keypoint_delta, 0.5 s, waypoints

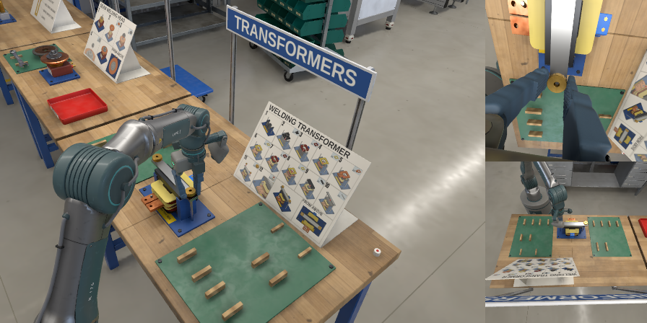R -109 799 834, 0 100 0, 88 0 47, 31. Base. Camera 929, 3 63 77, 100 -4 0

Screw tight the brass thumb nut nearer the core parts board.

R501500490504499531498499468 B500500500
